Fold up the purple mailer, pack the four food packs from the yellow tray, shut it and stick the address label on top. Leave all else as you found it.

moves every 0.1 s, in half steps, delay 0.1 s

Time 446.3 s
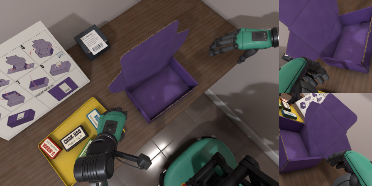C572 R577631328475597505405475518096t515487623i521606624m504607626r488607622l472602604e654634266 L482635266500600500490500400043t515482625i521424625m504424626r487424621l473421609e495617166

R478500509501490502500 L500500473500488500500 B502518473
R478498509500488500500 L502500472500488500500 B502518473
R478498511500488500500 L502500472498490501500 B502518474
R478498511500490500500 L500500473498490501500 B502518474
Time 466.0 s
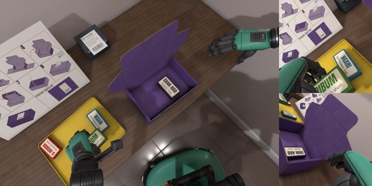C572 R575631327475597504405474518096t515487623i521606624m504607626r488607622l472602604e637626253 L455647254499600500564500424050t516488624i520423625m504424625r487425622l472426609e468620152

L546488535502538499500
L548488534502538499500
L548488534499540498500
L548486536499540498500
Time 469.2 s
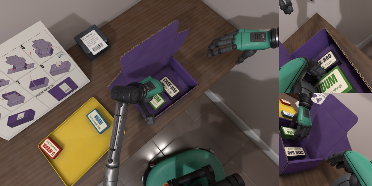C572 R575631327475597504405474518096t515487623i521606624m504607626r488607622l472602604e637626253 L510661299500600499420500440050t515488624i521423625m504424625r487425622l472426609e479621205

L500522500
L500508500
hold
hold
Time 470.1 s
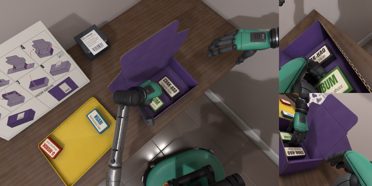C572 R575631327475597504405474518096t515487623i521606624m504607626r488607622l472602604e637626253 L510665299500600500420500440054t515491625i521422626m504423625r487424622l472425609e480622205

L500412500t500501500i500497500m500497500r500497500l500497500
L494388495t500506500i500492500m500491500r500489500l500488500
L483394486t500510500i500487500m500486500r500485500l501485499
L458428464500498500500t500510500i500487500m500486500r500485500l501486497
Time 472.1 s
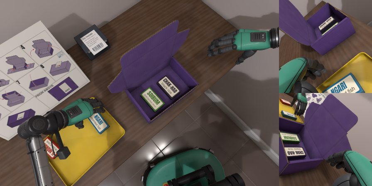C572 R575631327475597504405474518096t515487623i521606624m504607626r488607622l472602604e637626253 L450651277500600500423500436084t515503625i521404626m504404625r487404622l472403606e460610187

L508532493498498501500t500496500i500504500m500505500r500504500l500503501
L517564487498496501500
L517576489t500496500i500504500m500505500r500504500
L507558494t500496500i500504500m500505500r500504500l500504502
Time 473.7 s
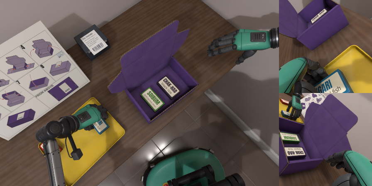C572 R575631327475597504405474518096t515487623i521606624m504607626r488607622l472602604e637626253 L453665275500600500424499434048t516488625i521425626m504426626r487425622l473426609e463615185

Li500506500r500506500l500505500
Lt500493499i500502499m500502499r500501499l500503500
Lt501482498i500505499m500505499r500502499l500501500
Lt501474496i500509498m500507499r500503499l500501500
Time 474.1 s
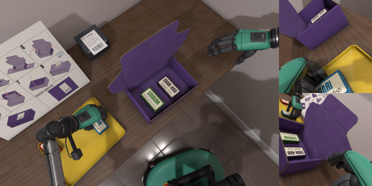C572 R575631327475597504405474518096t515487623i521606624m504607626r488607622l472602604e637626253 L453665275499600500424499434046t516488624i520427625m504427625r487428622l472429609e463615185

Lt500474496i500511498m500506499r501502500
L502476501t500474495i500514497m500508498r501503500
L505434503
L524406505
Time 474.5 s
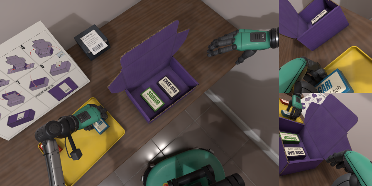C572 R575631327475597504405474518096t515487623i521606624m504607626r488607622l472602604e637626253 L453660275499600499424499435045t517486625i521427625m504427625r488428622l472429609e462614184

L554410505t499475495r500504499e486482489
L583432507499502498500e493494492
L598450509
L608464512499504498500
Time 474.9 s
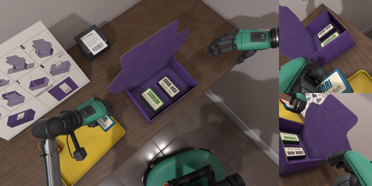C572 R575631327475597504405474518096t515487623i521606624m504607626r488607622l472602604e637626253 L467645276499600499424499435045t517487625i521427625m504427625r487428622l472429609e460612183

L609468518
L606474527502504499500
L605482538t498475495l501502500
L601490552500504500500
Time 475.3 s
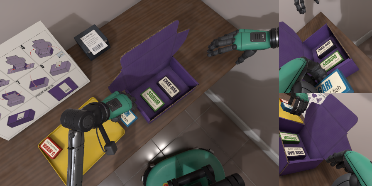C572 R575631327475597505405474518096t515487623i521606624m504607626r488607622l472602604e637626253 L489641282499600500423499437045t517487625i521427625m504427625r487428622l472429610e464615189

L597498561
L591502567500504500500
L589506570
L588506572502502499500
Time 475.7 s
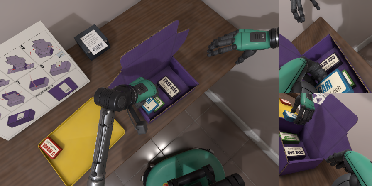C572 R575631327475597504405474518096t515487623i521606624m504607626r488607622l472602604e637626253 L507641295499600499421499438045t516487625i521427625m504427625r487428622l473430610e473616204

L590508572502502499500
L587506570502502499500
L587508570502504499500
L569506557
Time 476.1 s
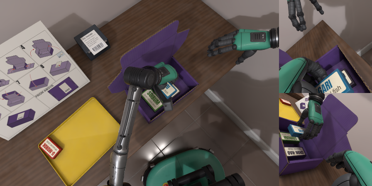C572 R575631327475597504405474518096t515487623i521606624m504607626r488607622l472602604e637626253 L525643309500600499420499440045t516487625i521427625m504427625r487428622l473430610e485614219

L538502529
hold
hold
hold
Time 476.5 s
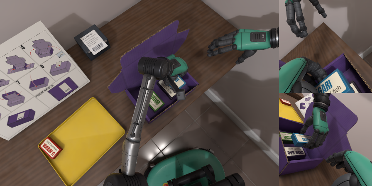C572 R575631327475597504405474518096t515487623i521606624m504607626r488607622l472602604e637626253 L530643313500600499420500440045t516487625i521427625m504427625r487428622l473430610e489613222

Lt497475495i500513497l501501499
L501500502
L500522500
L497562497
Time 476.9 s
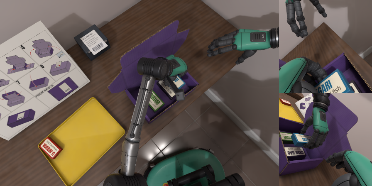C572 R575631327475597504405474518096t515487623i521606624m504607626r488607622l472602604e637626253 L530644313500600500420500440045t515487625i521427625m504427625r487428622l473429609e489613222

L496584493
L496574495
L499546498
L500522500
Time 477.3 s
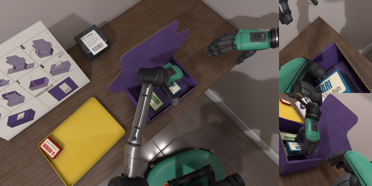C572 R575631327475597504405474518096t515487623i521606624m504607626r488607622l472602604e637626253 L529658313500600499420500440045t515487624i521427625m504427625r487428622l473429609e491617220

hold
hold
Lt499481497i500510498m500506498r500503499l500501500
Lt499493500i500503500m500502500r500501500l500501500
Lt500501500i500499500m500499500r500499500l500499500
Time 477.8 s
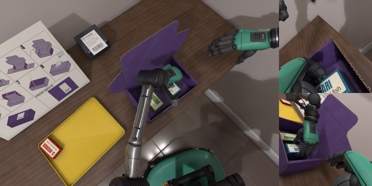C572 R575631327475597504405474518096t515487623i521606624m504607626r488607622l472602604e637626253 L529660313500600500420500440046t515488625i521427625m504427625r487428622l473429609e491617220

L500496500t500501500i500499500m500498500r500498500l500498500
Lt500501500i500498500m500498500r500498500l500497500
Lt500501500i500498500m500498500r500497500l500497500
Lt500504500i500493500m500493500r500493500l500493500
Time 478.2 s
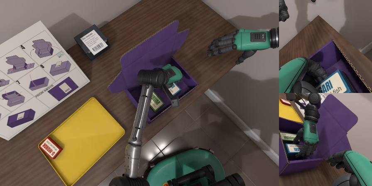C572 R575631327475597504405474518096t515487623i521606624m504607626r488607622l472602604e637626253 L529659313500600500420500440050t515490625i521425626m504425626r487425622l473426609e491617220

Lt500508500i500488500m500487500r500486500l500484500
Lt500512500i500484500m500484500r500484500l500484499
Lt500508500i500488500m500488500r500488499l500489499
Lt500503500
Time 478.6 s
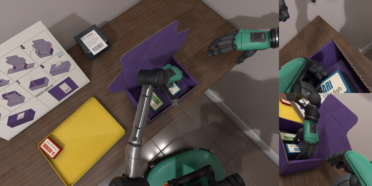C572 R575631327475597504405474518096t515487623i521606624m504607626r488607622l472602604e637626253 L529659313500600500420500440078t515501625i521408626m504408626r487408622l473409608e491617220

Ll500498499
Ll500497499
hold
L499490498l500499500
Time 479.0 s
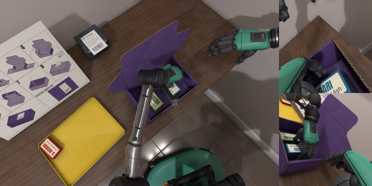C572 R575631327475597504405474518096t515487623i521606624m504607626r488607622l472602604e637626253 L529659313500600500420500440079t515501625i521407626m504406626r487406621l473405607e491617220

L500454500
L497416497
L478408481501498502500
L453428462501496502500l500499500
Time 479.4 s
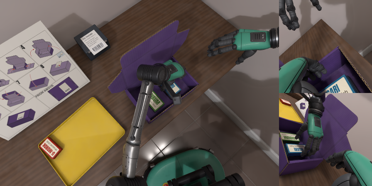C572 R575631327474597504405474518096t515487623i521606624m504607626r488607622l472602604e637626253 L528646312499600500420500440079t515501625i521407626m504406626r487406621l473405607e488615220

L431462443503496503500
L418484433503494503500
L411498426503494503500
L410500427503494503500
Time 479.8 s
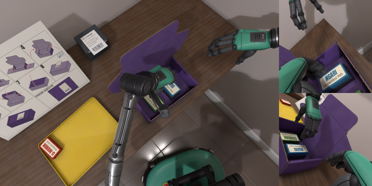C572 R575631327474597504405474518096t515487623i521606624m504607626r488607622l472602604e637626253 L513641299497600503422500437079t515501625i521407626m504406626r487406621l473406607e476617207

L410502427501494504500
L410500427501494504500
L406500430503494503500
L404502435503494503500
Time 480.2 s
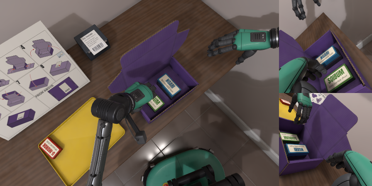C572 R575631327474597504405474518096t515487623i521606624m504607626r488607622l472602604e637626253 L495641285494600506425499434079t515501625i521407626m504406626r487406621l473406607e465617189

L399502440501494504500
L399502446501494504500
L395502454504494505500
L392504459504492505500
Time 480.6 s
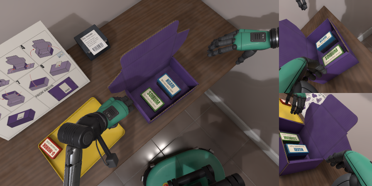C572 R575631327474597504405474518096t515487623i521606624m504607626r488607622l472602604e637626253 L477641275492599508428499431079t515501625i521407626m504406626r487406621l473406607e460613178

L391504461504492505500
L391504463504494505500
L391504463504494505500
L393502463503494503500
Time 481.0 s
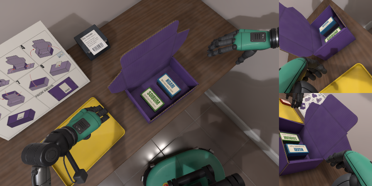C572 R575631327474597504405474518096t515487623i521606624m504607626r488607622l472602604e637626253 L452642266488599511431499427079t515501625i521407626m504406626r487406621l473406607e455606165

L393502461503494503500
L391502461502494506500
L391504461502492506500
L393504463504492505500
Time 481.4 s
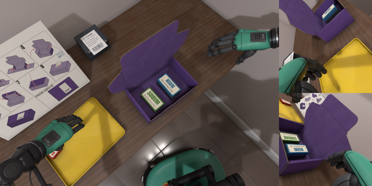C572 R575631327474597504405474518096t515487623i521606624m504607626r488607622l472602604e637626253 L433642259485598512434499425079t515501625i521407626m504406626r487406621l473406607e454604162

L393506463504494505500
L396510464504494505500
L407530469504492507500
L428550473504492507500
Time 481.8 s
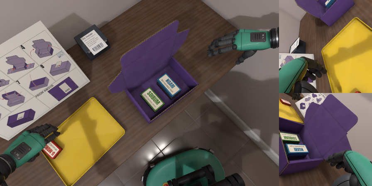C572 R575631327475597504405474518096t515487623i521606624m504607626r488607622l472602604e637626253 L410645251481597515438500421079t515501625i521407626m504406626r487406621l473406607e453602163

L458544483
hold
hold
hold
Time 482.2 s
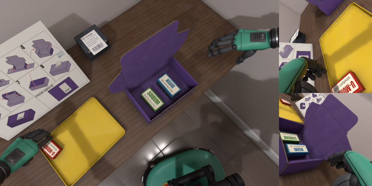C572 R575631327475597504405474518096t515487623i521606624m504607626r488607622l472602604e637626253 L404650249479597516440500420079t515501625i521407626m504406626r487406621l473406607e454603165

hold
L505528496t500496500i500504500m500505500r501506500l500505502
L510556491500502500500t500491500i500510500m500510500e507512496
L512562490500504500500t500490500m500505500r500506500l500505501
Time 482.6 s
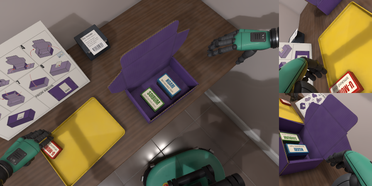C572 R575631327475597504405474518096t515487623i521606624m504607626r488607622l472602604e637626253 L405655249479597516439500420070t515497625i521411626m504411626r488411621l473410609e455605164

L507542496t500498500i500503500m500505500r500505500l500504500
L509522508t500498500i500501500
L513508517t500500499m500501500
L517500522t500492499i500505499m500502499
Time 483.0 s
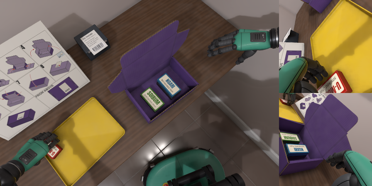C572 R575631327475597504405474518096t515487623i521606624m504607626r488607622l472602604e637626253 L407661250479596516438500421061t515492625i521416626m504416626r488415621l473414609e456607165

L516500520t500499500i500501500m500501500
L510506514
L506512507t500502500
L502516501
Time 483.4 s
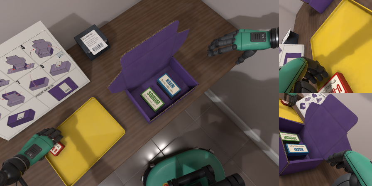C572 R575631327475597504405474518096t515487623i521606624m504607626r488607622l472602604e637626253 L409662253479597516438500421059t515490625i521417626m504417626r488416621l473414609e456608166

L502516499
hold
L500504500
hold
hold
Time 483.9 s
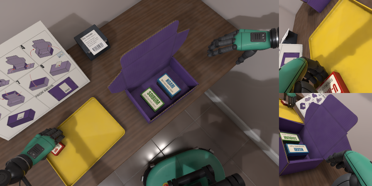C572 R575631327475597504405474518096t515487623i521606624m504607626r488607622l472602604e637626253 L409664253479596516438500421059t515490624i521417626m504417626r488416621l473414609e457609167

L499504498t500497500i501502500m500503500r500503500l499504500
Lt500494500i500505500m500505500r500505500l499506500
L497504497m500506500r500505500l500506500
Lt500495500m500506500r500505500l500506500
L496504495t500496500i501505500m500506500r500505500l500506500
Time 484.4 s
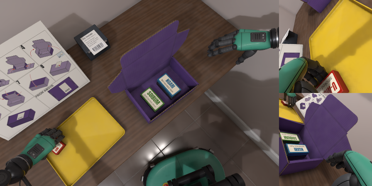C572 R575631327474597504405474518096t515487623i521606624m504607626r488607622l472602604e637626253 L409664253479596517438500421050t515485624i520418626m504422626r488421621l472421609e457609167

L496504495498500501500t500496500m500506500r500505500l500506500
Lt499501500i501505500m500500499r500505500l500506500
L497504497i500505500r500504500l500506500
Li500505500r500499500l500505500
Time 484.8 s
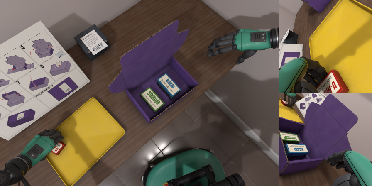C572 R575631327475597504405474518096t515487623i521606624m504607626r488607622l472602604e637626253 L409664252480596517438500421048t515485624i521420626m504425626r488426621l472429609e457609167

Li500505500r500499500l500505500
Li500506500l500505500
Ll500505500
Li500506499l500505500
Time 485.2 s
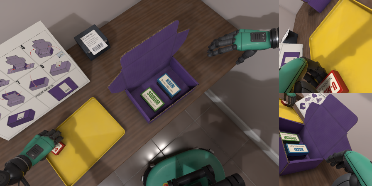C572 R575631327474597504405474518096t515487623i521606624m504607626r488607622l472602604e637626253 L409664252480597516438500421047t515486624i521423626m504424625r488425621l472435609e457609167

Li500507499l500505500
Lt500497500i500502500l500497501
Lt501488499i500505500m500502500r500501500l500489500
Lt502479496i500509498m500505499r500502500
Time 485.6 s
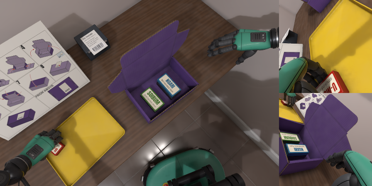C572 R575631327475597504405474518096t515487623i521606624m504607626r488607622l472602604e637626253 L409664252480597516438500421047t515486624i520425625m504424625r488425621l472439609e457609167

Lt502475495i500513497m500506499r500503500
L499504498i500514497
Lt501477495i500516497m500507498r500504499l500501500
L499496498
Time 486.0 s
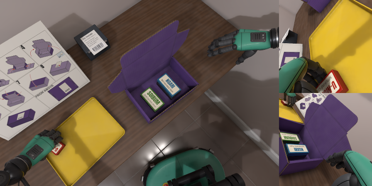C572 R575631327475597504405474518096t515487623i521606624m504607626r488607622l472602604e637626253 L409664252479596516438500421042t516482624i520425625m504425625r487426622l472428609e457609167

L502460499
L509420503
L539412513500502500500
L574434524499506498500
